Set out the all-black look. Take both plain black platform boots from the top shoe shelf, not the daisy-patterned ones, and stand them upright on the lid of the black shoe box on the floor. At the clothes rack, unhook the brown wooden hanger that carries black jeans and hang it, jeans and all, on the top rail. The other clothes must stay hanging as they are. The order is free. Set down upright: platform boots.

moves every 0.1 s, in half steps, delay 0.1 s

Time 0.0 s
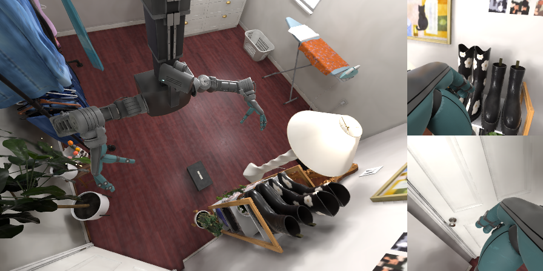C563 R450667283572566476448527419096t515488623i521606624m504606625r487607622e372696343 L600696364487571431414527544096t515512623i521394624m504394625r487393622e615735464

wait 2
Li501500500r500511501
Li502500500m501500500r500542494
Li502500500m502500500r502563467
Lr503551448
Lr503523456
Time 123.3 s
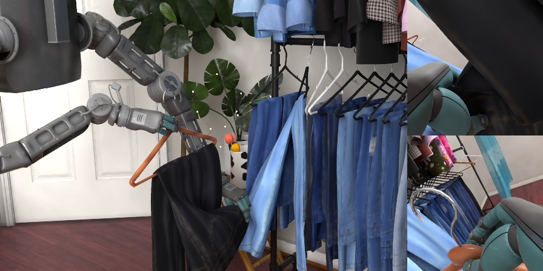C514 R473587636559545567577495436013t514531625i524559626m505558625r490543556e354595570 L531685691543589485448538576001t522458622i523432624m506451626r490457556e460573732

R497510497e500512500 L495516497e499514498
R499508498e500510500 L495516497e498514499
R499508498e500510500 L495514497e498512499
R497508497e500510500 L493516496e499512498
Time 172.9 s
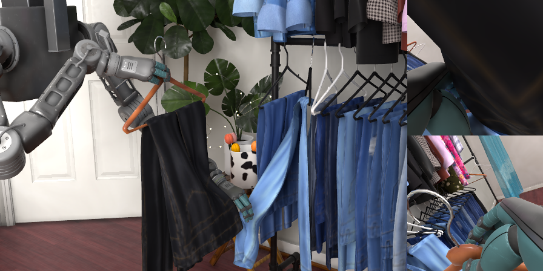C514 R468548630555543572581495441013t515531624i525559626m506558625r490543556e380580547 L528678676543589485447538576050t515486624i523421626m506421626r490460567e431597741

Lt500496500i500505500m500505500
Lt500496500i500505500m500505500
Li500505500m500505500
Lt500496500i500506500m500506500
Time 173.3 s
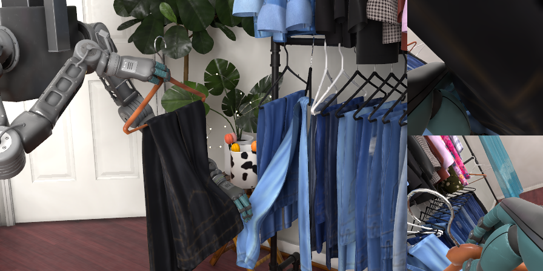C514 R468548630555543572581495441013t515531624i524560626m506558625r490543556e380580547 L528678676543589485447538576037t515480624i523428626m506428626r490460567e431597741

Lt500496500i500506500m500505500
Lt500496500i500506500m500506500
Lt499496500i500506500m500506500
Lt499496500i500506500m500506500
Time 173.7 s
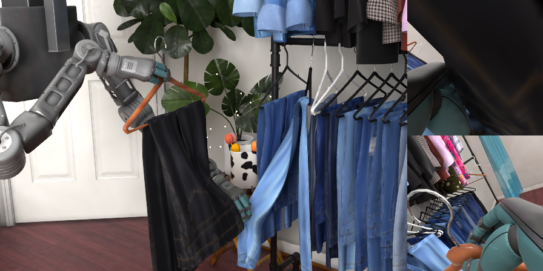C514 R468548630555543572581495441013t515531624i524560626m506558625r490543556e380580547 L528678676543589485447538576027t516476624i524435626m506434626r490460567e431597741

Ri498485494 Lt500495500i500506500m500506500
Lt500495500i500507500m500506500
Lt500495500i500507500m500506500
Ri496487495 Lt500495500i500507499m500506499
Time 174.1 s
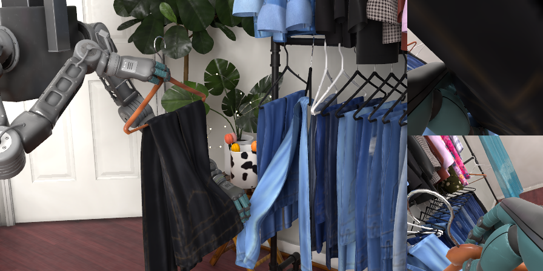C514 R468548630555543572581495441013t515531624i525559626m506558625r490543556e380580547 L528678676543589485447539576017t515472625i524440626m506441626r490460567e431597741

Lt500494500i500508499m500506500
Lt500494500i500507499m500506500
Lt499492499i499507498m500506499
Lt500493498i498504498m500504498r500500499
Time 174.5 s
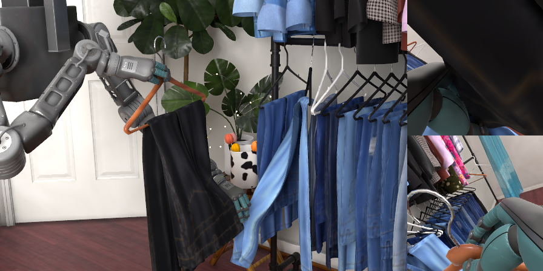C514 R468548630555543572581495441013t515531624i524560626m506558625r490543556e380580547 L528678676543589485447539576007t516469625i525447626m507447626r490460567e431597741

Rt504531487i497485494 Lt501480494i496510496m499509495r500500498
Lt503469488i495515494m498514492r500500497
Lt504464484i494519492m498516491r500500497
Lr500500497
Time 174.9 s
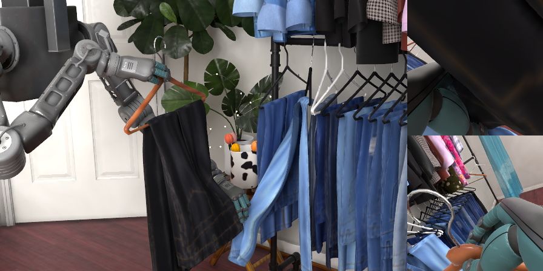C514 R468548630555543572581495441013t515531624i524559626m506558625r490543556e380580547 L528678676543589485447539576003t515467625i525448626m507451625r490460565e431597741

Lt504464484m499515491r500500497
Lr500500497
Lr500500497
Lr500499497
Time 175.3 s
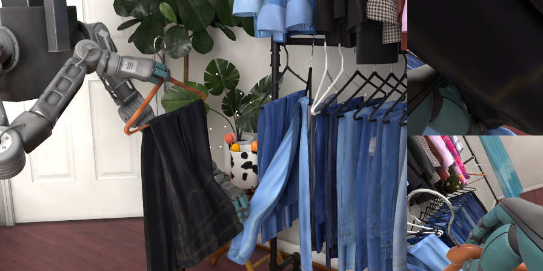C514 R468548630555543572581495441013t515531624i524560626m506558625r490543556e380580547 L528678676543589485447538576002t515467625i525450626m506451625r490459561e431597741

Lr500499497
hold
Lr500499498
hold
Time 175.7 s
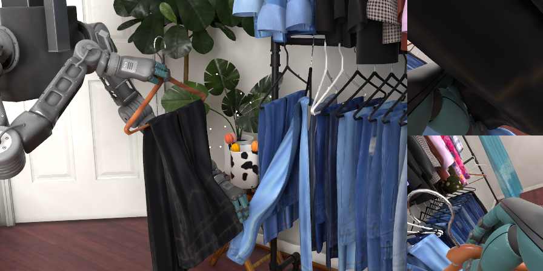C514 R468548630555543572581495441013t515531624i524559626m506558625r490543556e380580547 L528678676543589485447538576002t515467625i525450626m506451625r490458557e431597741

Lr500499499
hold
hold
hold
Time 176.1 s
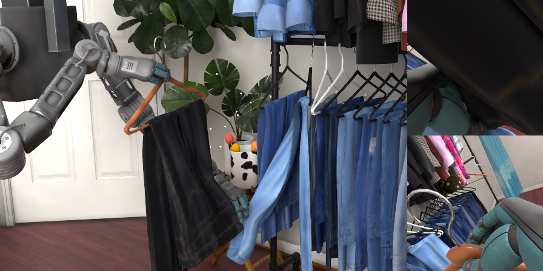C514 R468548630555543572581495441013t515531624i524559626m506558625r490543556e380580547 L528678676543589485447538576002t515467625i525450626m506451625r490457556e431597741

hold
hold
hold
hold
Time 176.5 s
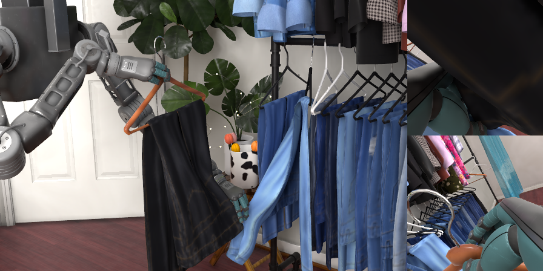C514 R468548630555543572581495441013t515531624i524560626m506558625r490543556e380580547 L528678676543589485447538576002t515467625i525450626m506451625r490457556e431597741

hold
hold
hold
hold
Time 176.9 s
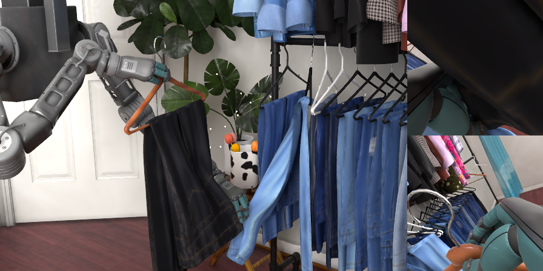C514 R468548630555543572581495441013t515531624i524559626m506558625r490543556e380580547 L528678676543589485447538576002t515467625i525450626m506451625r490457556e431597741

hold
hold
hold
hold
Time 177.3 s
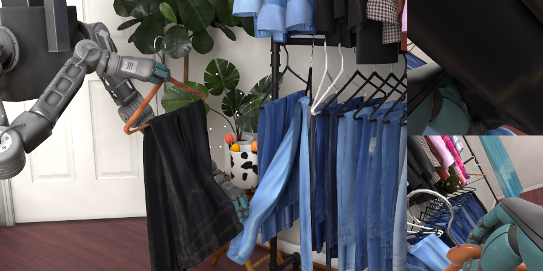C514 R468548630555543572581495441013t515531624i524560626m506558625r490543556e380580547 L528678676543589485447538576002t515467625i525450626m506451625r490457556e431597741

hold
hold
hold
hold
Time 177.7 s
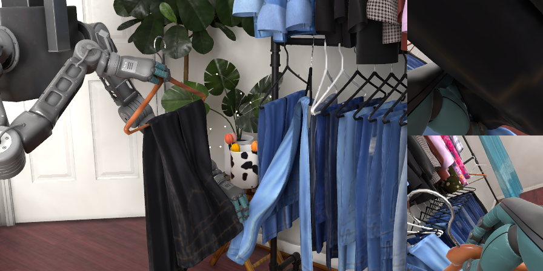C514 R468548630555543572581495441013t515531624i524560626m506558625r490543556e380580547 L528678676543589485447538576002t515467625i525450626m506451625r490457556e431597741

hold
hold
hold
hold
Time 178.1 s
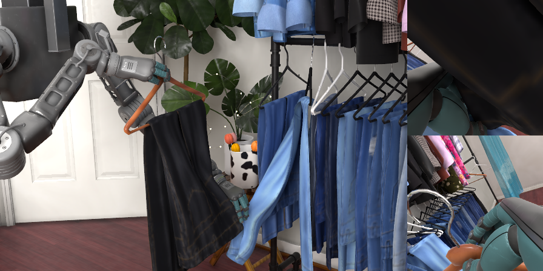C514 R468548630555543572581495441013t515531624i524559626m506558625r490543556e380580547 L528678676543589485447538576002t515467625i525450626m506451625r490457556e431597741

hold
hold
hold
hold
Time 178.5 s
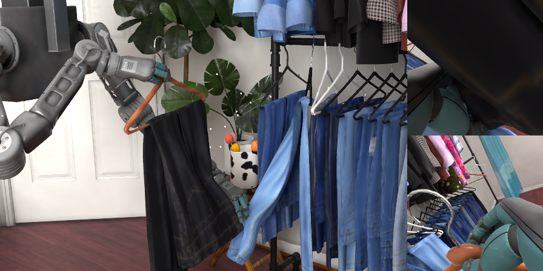C514 R468548630555543572581495441013t515531624i524560626m506558625r490543556e380580547 L528678676543589485447538576002t515467625i525450626m506451625r490457556e431597741

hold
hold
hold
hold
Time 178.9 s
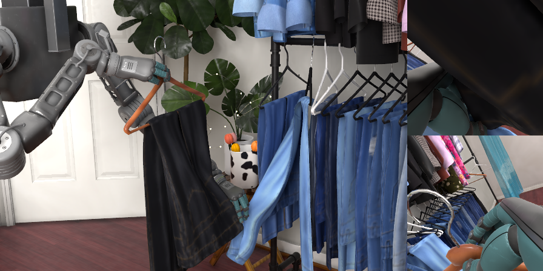C514 R468548630555543572581495441013t515531624i524560626m506558625r490543556e380580547 L528678676543589485447538576002t515467625i525450626m506451625r490457556e431597741

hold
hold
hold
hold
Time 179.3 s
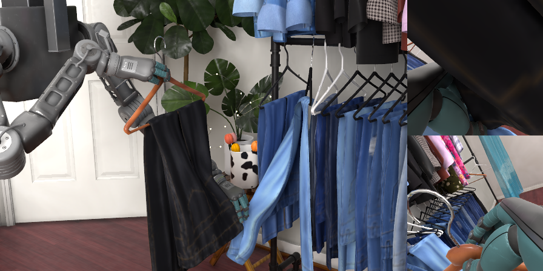C514 R468548630555543572581495441013t515531624i524560626m506558625r490543556e380580547 L528678676543589485447538576002t515467625i525450626m506451625r490457556e431597741

Lt504466486i494516493m499513492
Lt502483493i498502498m500499497r500501503
Lt501508499i500482501m501482500r500501506
Lt500521500i500475500m500471501r500502509
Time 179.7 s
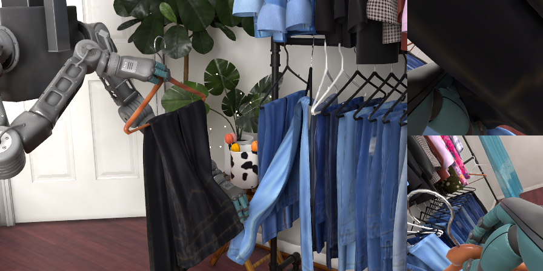C514 R468548630555543572581495441013t515531624i524560626m506558625r490543556e380580547 L528678676543589485447538576003t515466625i524447626m506449625r490458558e431597741

Lt500524500i500476499m500475500r500502507
Li499484499m500484500r500501504
Lt500509499
Li500498500
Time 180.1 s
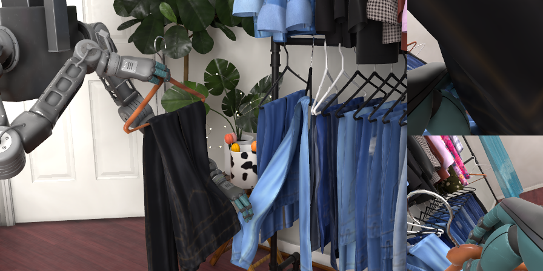C514 R468548630555543572581495441013t515531624i524559626m506558625r490543556e380580547 L528678675543589485447539576052t516488624i524421626m506421625r490460566e431597741

Lt499500500
Lt499497500
hold
hold
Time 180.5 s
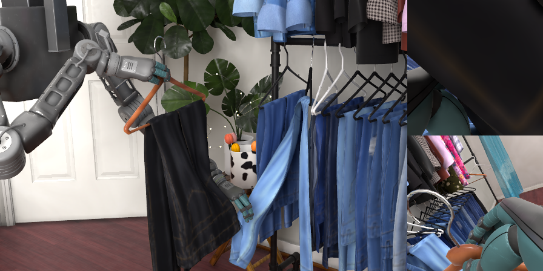C514 R468548630555543572581495441013t515531624i524559626m506558625r490543556e380580547 L528678676543589485447538576054t515488624i524420626m506419625r490460566e431597741

hold
hold
Lt500499501
hold
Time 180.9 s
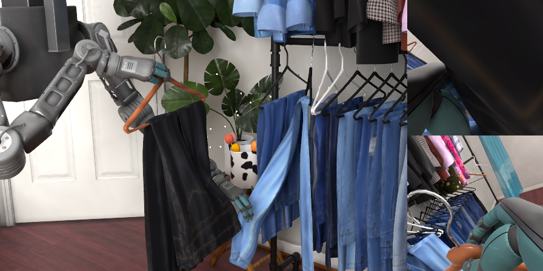C514 R468548630555543572581495441013t515531624i524559626m506558625r490543556e380580547 L528678675543589485447538576053t515487624i524420626m506419625r490460566e431597741

Rt503531487i497484494m499485492
hold
hold
Lt500502500i499498500m500502499
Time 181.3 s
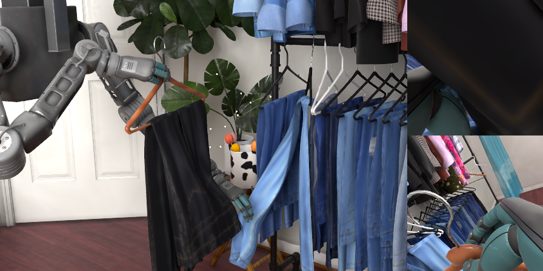C514 R468548630555543572581495441013t515531624i525559626m506559625r490543556e380580547 L528678676543589485447538576052t515486625i524420626m506419625r490460566e431597741

Lt500508500i498491501m499515493
Lt500517500i495482500m499529477
Lt500521499i495479498m500532460
Lt500519498i494484497m500521460
